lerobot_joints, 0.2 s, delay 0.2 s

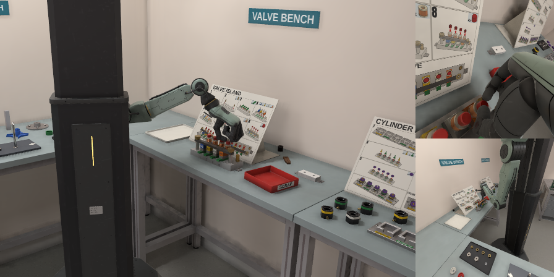R joints 96 9 106 -14 -80 23, -7 -542 97, 1 -2 -100, -51 -86 1, 4, tips 22 39 129, 25 69 131, 8 54 76, -13 51 67. Torso joints 697. Base. Camera -1638 -74 666, 93 -21 -31, -22 -98 3
{"j1.pos": 95.8, "j2.pos": 8.8, "j3.pos": 106.2, "j4.pos": -14.3, "j5.pos": -80.2, "j6.pos": 22.9, "grip.pos": 3, "thumb_x.pos": 22.1, "thumb_y.pos": 38.7, "thumb_z.pos": 129.2, "index_x.pos": 24.6, "index_y.pos": 69.2, "index_z.pos": 131.3, "middle_x.pos": 8.2, "middle_y.pos": 53.8, "middle_z.pos": 75.7, "ring_x.pos": -13.3, "ring_y.pos": 51.4, "ring_z.pos": 67.1, "t1.pos": 696.6, "forward.pos": 0.0, "left.pos": 0.0, "turn_left.pos": 0.0}

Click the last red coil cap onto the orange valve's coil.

{"j1.pos": 95.9, "j2.pos": 8.7, "j3.pos": 104.2, "j4.pos": -14.2, "j5.pos": -78.4, "j6.pos": 23.3, "grip.pos": 0, "thumb_x.pos": 23.4, "thumb_y.pos": 44.4, "thumb_z.pos": 126.3, "index_x.pos": 25.6, "index_y.pos": 64.0, "index_z.pos": 128.4, "middle_x.pos": 8.2, "middle_y.pos": 53.3, "middle_z.pos": 76.5, "ring_x.pos": -13.3, "ring_y.pos": 50.6, "ring_z.pos": 67.6, "t1.pos": 696.3, "forward.pos": 0.0, "left.pos": 0.0, "turn_left.pos": 0.0}
